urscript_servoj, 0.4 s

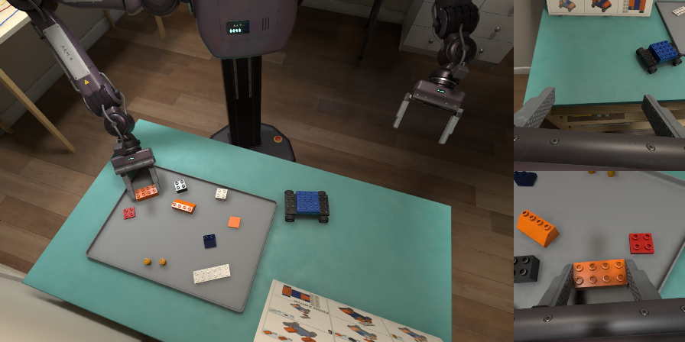R joints 32 100 -83 122 9 -15 -99, 428 -382 26, 72 12 -68, 17 -99 0, 63. L joints 21 113 -43 113 -12 25 -96, 493 390 200, 61 -46 -64, -61 -80 0, 110. Torso joints 680. Base. Camera 883 -130 807, -50 10 -86, 20 98 0
servoj([0.5557, 1.7419, -1.4498, 2.1247, 0.1514, -0.2587, -1.7270]) # right
rq_move(110) # right
servoj([0.3744, 1.9678, -0.7517, 1.9783, -0.2160, 0.4438, -1.6798]) # left
rq_move(0) # left
set_torso([0.680])
set_base([0.000, 0.000, 0.0000])

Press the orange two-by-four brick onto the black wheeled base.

servoj([0.5634, 1.7744, -1.4367, 2.1524, 0.1321, -0.2560, -1.7128]) # right
rq_move(135) # right
servoj([0.3746, 1.9681, -0.7525, 1.9784, -0.2153, 0.4440, -1.6797]) # left
set_base([0.000, 0.000, -0.0001])
